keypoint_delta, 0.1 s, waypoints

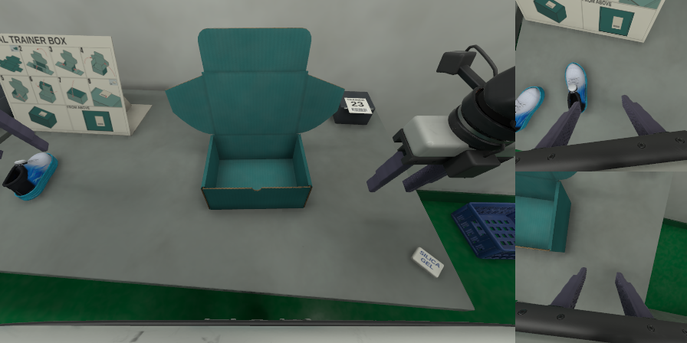R 258 317 220, 0 98 20, 100 0 0, 60. L -566 339 337, -6 97 22, 96 -1 28, 85. Base. Head 0 52. Camera 485, 0 78 62, 100 0 0

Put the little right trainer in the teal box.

R530490481501504478501504478 L426496505498504491500502482 B500500500 E502500
